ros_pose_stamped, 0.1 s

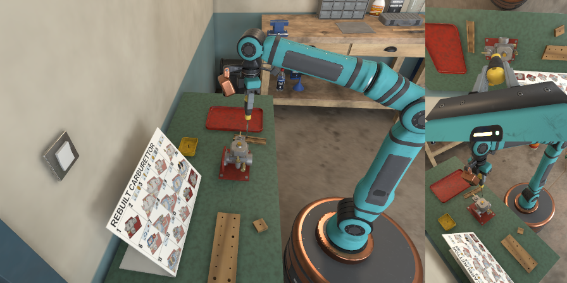R 576 33 313, 0 0 -100, -52 85 0, 31. Camera 338 846 871, 33 -67 -66, -91 -41 -4
pose: {position: {x: 0.5759, y: 0.0327, z: 0.3134}, orientation: {x: -0.270, y: 0.963, z: -0.001, w: 0.000}}
gripper: {position: 0.0309}

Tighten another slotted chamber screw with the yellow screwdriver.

pose: {position: {x: 0.5752, y: 0.0323, z: 0.2947}, orientation: {x: -0.378, y: 0.926, z: -0.001, w: -0.001}}
gripper: {position: 0.0217}
